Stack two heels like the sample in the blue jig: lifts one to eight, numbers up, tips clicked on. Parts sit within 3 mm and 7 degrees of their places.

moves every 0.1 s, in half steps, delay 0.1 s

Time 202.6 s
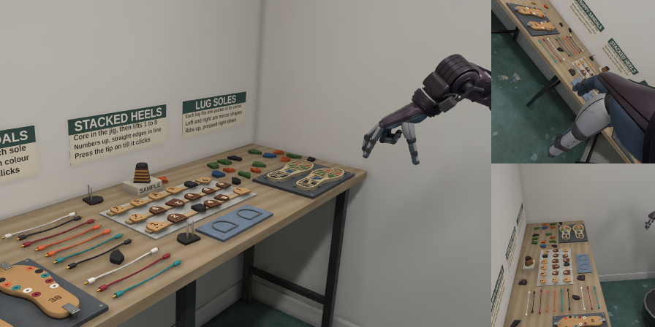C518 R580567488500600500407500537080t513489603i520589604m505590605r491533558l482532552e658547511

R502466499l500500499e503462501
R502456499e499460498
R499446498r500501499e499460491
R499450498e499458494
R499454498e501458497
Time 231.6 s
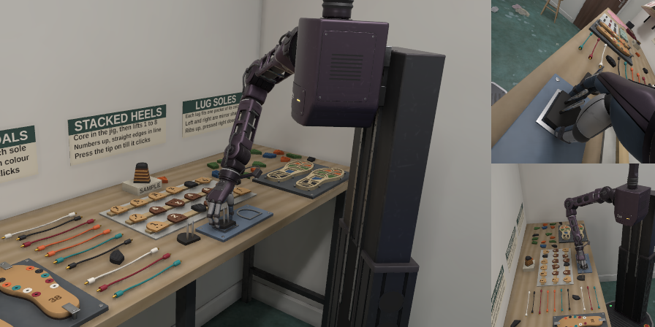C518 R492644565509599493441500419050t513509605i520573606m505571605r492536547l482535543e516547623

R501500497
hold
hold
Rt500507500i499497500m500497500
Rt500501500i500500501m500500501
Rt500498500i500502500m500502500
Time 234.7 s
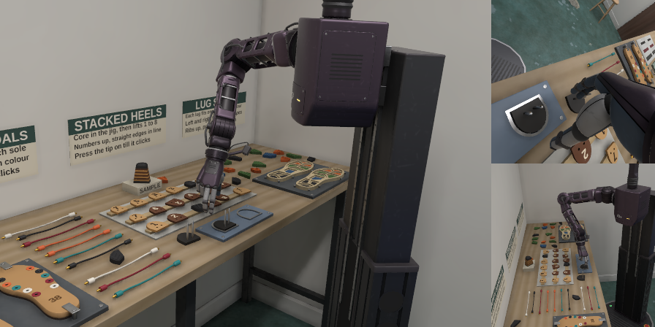C518 R484627559496596528483527405073t513497605i520582605m505582605r492534555l482533550e494531616

R466506472489432493500e434468438
R474506481486454492500e455478453
R478508488486468492500e481502477
R483508487486472492500e506528501
R484508486487470490500e520548514
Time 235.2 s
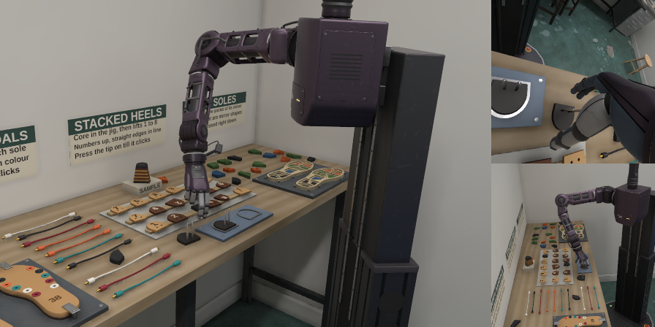C518 R474629552488598517538520410073t513497605i520582605m505582605r492534555l482533550e480529603

R483508487485468488500e519554507
R478510483485460483500
R474510481485456483500
R479508480490464487500
R487504487494478494500
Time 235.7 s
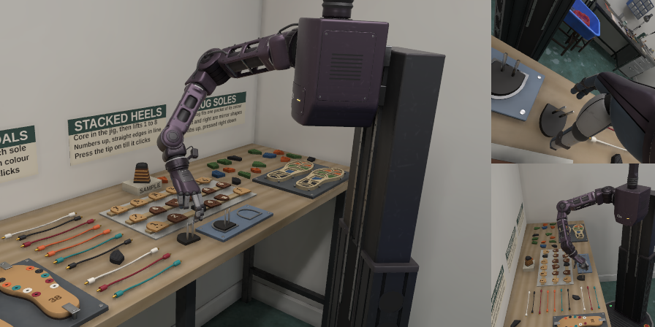C518 R469631548498600502565503424073t513497605i520582605m505582605r492534555l482533550e480540600

R496500493499490498500
hold
hold
hold
hold
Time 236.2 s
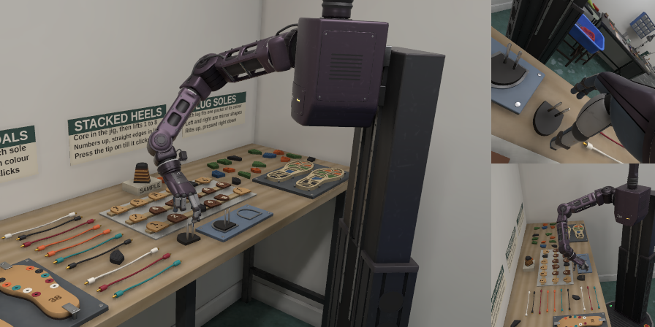C518 R467632547500600500572500431073t513497605i520582605m505582605r492534555l482533550e479542596

hold
R503500501
hold
hold
R503500498i500499500m500499500
R505508497t500502500i500498500m500498500l501500500
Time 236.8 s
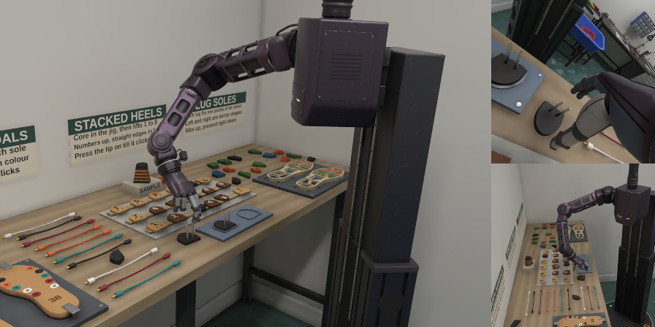C518 R467632547500600500572500431073t513497605i520582605m505582605r492534555l482533550e479542596

R505518497500498500500t500507501i500495501m500496500r500501498l501500499
R505534497t500501500i500498500m500499500r500501500l501500500
R505548497i500501500m500501500r500500501
R505554497t500497499l500500501
R503552498e504534476
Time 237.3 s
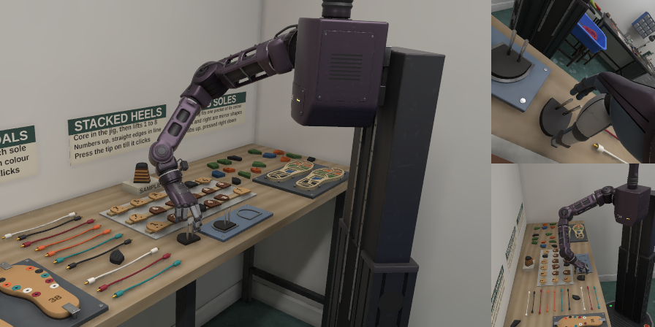C518 R468640547501600500573499432068t512499605i520580606m505580605r492534555l483533550e479547593

R502538499e502524480
R501524497e502516487
R502512496
hold
hold
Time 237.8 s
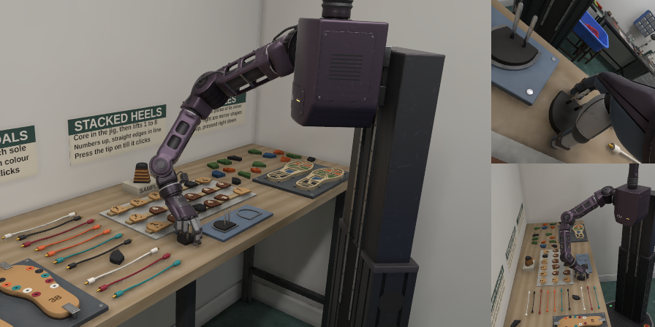C518 R468648546501600500573499432070t512498604i520581605m505581605r492534556l482533550e480554589

Rt500505500i500496500m500495500
hold
Rt500505500i500496500m500495500
R500500500t500505500i500496500m500495500
Rt500505500i500496500m500495500
Rt500505500i500496500m500495500
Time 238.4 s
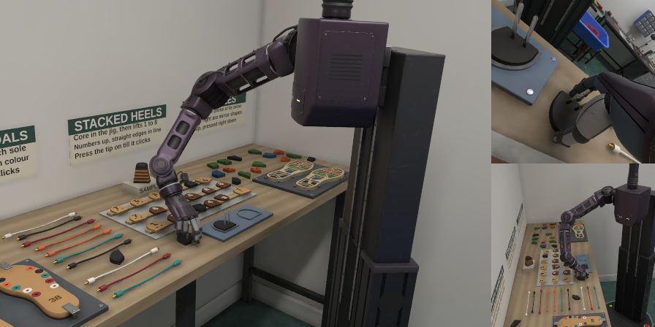C518 R468648546501600500573500432058t513504604i520575605m505576605r492534556l482533550e480554589

Rt500505500i500496500m500495500
Rt500505500i500496500m500495500
Rt500501500i499500500m500500501
Rt500505500i500498500m500498500r500500499
Rt500510500i500496500m500496500r500500498l500500498
Rt501513499i500494500m500495499r500500497
R502498499m500494499
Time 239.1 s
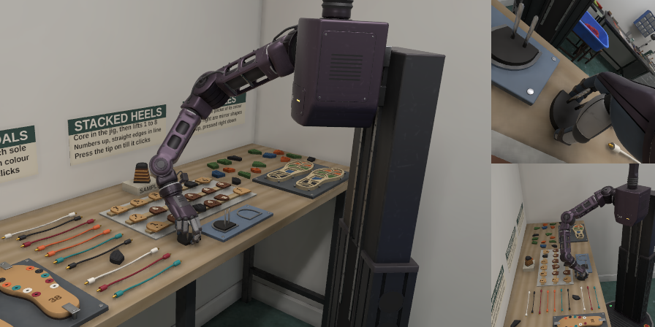C518 R468648546501600500573499432052t513507605i520572605m505572605r492534555l482533550e480554589

R502488499t501513499i499493500m500493499r500500498l501500498
R503472501r500500498
R513452510500498500500r500500498l501500498
R529438524r500500498l500500498
R546436544500496500500e522440566
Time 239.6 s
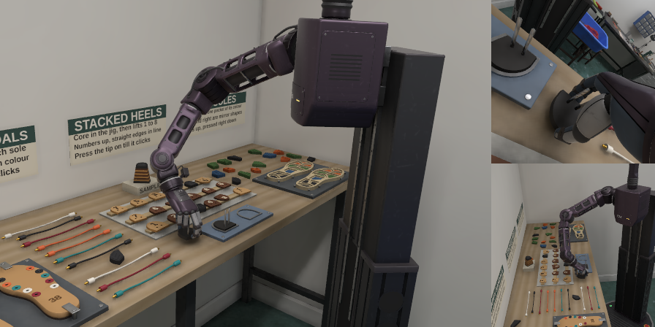C518 R469642548500600500573500432051t513508605i520572606m505572605r492534552l483533547e480549593

R560442559500496500500r500500498l500500498e535442572
R570458568500494500500
R574476572500494500500e565478571
R574490574499494498500t500512499r500501498l500501499e570484565
R575498576501494497500
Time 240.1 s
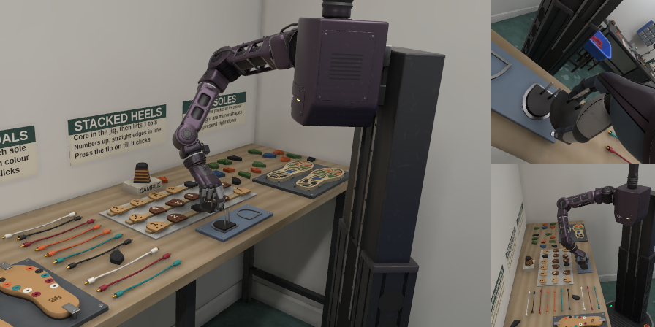C518 R485630564499600500576500435051t513508605i520572606m505572605r492533549l482533544e491537612

R573506573502494499500
R567512567500494500500e565496537
R562518563500494500500r499501499l500501499
R555522555502496499500
R540518539502496499500
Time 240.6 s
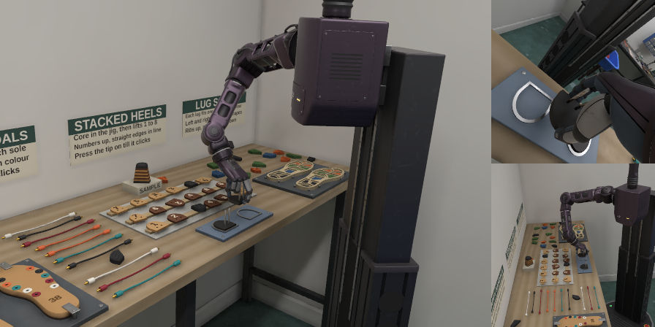C518 R503632583500600499580500439051t513508605i520572606m505572605r492535548l482534543e508535623

R524512523
R512506512
hold
hold
hold
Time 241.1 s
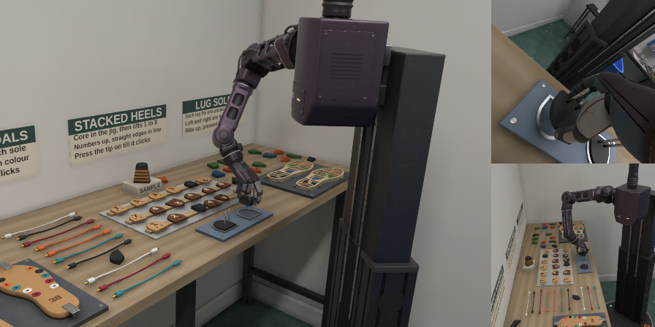C518 R510635589500600500581500441051t513508605i520572606m505572605r491535547l482535543e512535625

hold
R498498497
hold
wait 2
R501514497507500496500
R502530496513498490500
